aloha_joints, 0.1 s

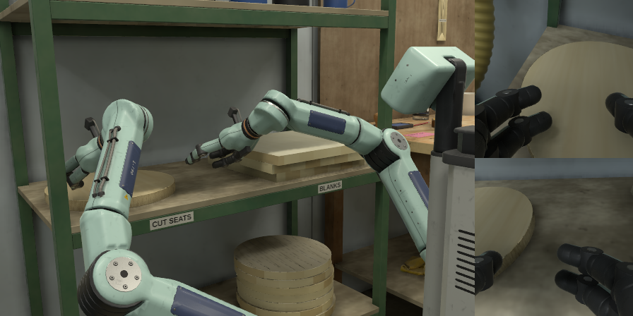R joints -7 40 77 83 -126 100 135, 620 113 904, 83 18 -53, 12 -98 -14, 58, tips 0 -68 177, 15 12 175, -15 12 174. L joints 69 46 125 88 -127 100 104, 651 467 902, 83 15 -53, 27 -95 14, 64, tips 0 68 176, 15 -23 178, -15 -13 175. Torso joints 10. Camera -539 780 1162, 82 -53 -19, -55 -84 -3
[1.199, 0.794, 2.177, 1.535, -2.222, 1.745, 1.810, 0.42, 0.000, 0.068, 0.176, 0.015, -0.023, 0.178, -0.015, -0.013, 0.175, -0.126, 0.705, 1.339, 1.455, -2.201, 1.742, 2.348, 0.38, 0.000, -0.068, 0.177, 0.015, 0.012, 0.175, -0.015, 0.012, 0.174, 0.010]

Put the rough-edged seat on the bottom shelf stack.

[1.117, 0.815, 2.090, 1.440, -2.296, 1.701, 1.822, 0.42, 0.000, 0.068, 0.177, 0.015, -0.022, 0.178, -0.015, -0.013, 0.174, -0.152, 0.792, 1.328, 1.353, -2.249, 1.679, 2.304, 0.38, 0.000, -0.069, 0.176, 0.015, 0.012, 0.175, -0.015, 0.012, 0.174, 0.010]
